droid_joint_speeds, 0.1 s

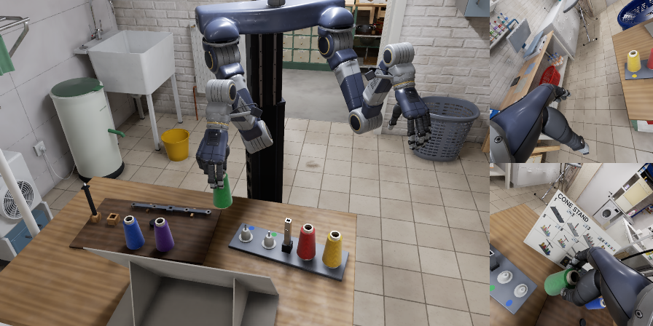R joints -14 46 34 106 -29 -103 -10, 514 -323 1129, 0 0 -100, 89 -46 0, 35, tips 15 19 124, 24 70 125, 6 70 126, -10 42 56, -22 41 51. L joints 13 46 -7 107 10 -115 1, 514 234 1163, 0 0 -100, -100 0 0, 96, tips 15 12 123, 21 -106 124, 4 -106 125, -13 -107 122, -28 -104 102. Torso joints 700. Base. Camera 1337 -452 1756, -80 19 -57, 26 96 -4

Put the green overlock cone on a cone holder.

[-0.39, 0.03, -0.23, -0.23, -0.12, 0.07, 0.41, 0.78, 0.000, 0.000, 0.000, 0.000, 0.000, 0.000, 0.000, 0.000, 0.000, 0.000, 0.000, 0.000, 0.000, 0.000, 0.000, 0.00, 0.00, 0.00, 0.00, 0.00, 0.00, 0.00, 0.00, 0.000, 0.000, 0.000, 0.000, 0.000, 0.000, 0.000, 0.000, 0.000, 0.000, 0.000, 0.000, 0.000, 0.000, 0.000, 0.000, 0.000, 0.000, 0.00]
